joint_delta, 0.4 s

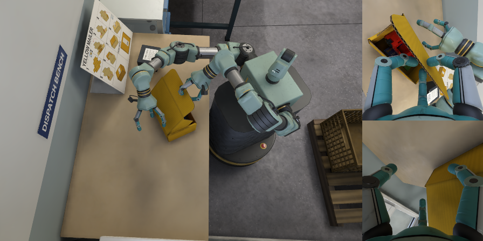R joints 104 19 -75 52 -98 104 -6, 638 -52 139, 10 60 -80, -97 -14 -22, 115, tips 0 -65 147, 57 32 147, -57 32 146. L joints 142 2 -94 97 -120 105 63, 464 -77 247, 74 2 -67, 67 2 74, 20, tips 0 18 133, 16 -9 132, -15 -9 132. Torso joints 104. Base. Camera 695 379 1278, -15 -31 -94, -91 41 1

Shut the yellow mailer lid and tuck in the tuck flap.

R495512503538498493522501t500500500i500500500m500500500 L508500501498503503495491t500499500i494503500m506503500 B500500500
